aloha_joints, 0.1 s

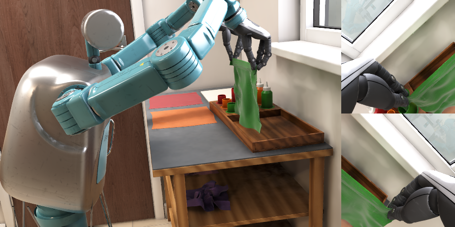R joints 135 25 -75 79 77 -94 48, 664 -118 258, 0 0 -100, 100 7 0, 0, tips 15 41 125, 22 51 126, 6 50 126. L joints 140 21 -82 81 79 -95 62, 648 93 257, 0 0 -100, -100 -8 0, 0, tips 14 -40 126, 22 -50 126, 3 -48 126. Torso joints 70. Base. Camera 359 -1169 442, 4 96 -28, 99 -7 -9
[2.449, 0.370, -1.432, 1.407, 1.386, -1.663, 1.080, 0.00, 0.014, -0.040, 0.126, 0.022, -0.050, 0.126, 0.003, -0.048, 0.126, 2.354, 0.431, -1.305, 1.376, 1.338, -1.638, 0.846, 0.00, 0.015, 0.041, 0.125, 0.022, 0.051, 0.126, 0.006, 0.050, 0.126, 0.070, 0.000, 0.000, 0.000]

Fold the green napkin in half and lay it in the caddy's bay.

[2.449, 0.371, -1.432, 1.407, 1.386, -1.663, 1.080, 0.00, 0.019, -0.079, 0.106, 0.018, -0.026, 0.113, 0.005, -0.036, 0.118, 2.354, 0.432, -1.304, 1.375, 1.338, -1.638, 0.845, 0.00, 0.020, 0.078, 0.106, 0.018, 0.026, 0.113, 0.005, 0.038, 0.118, 0.070, 0.000, 0.000, 0.000]
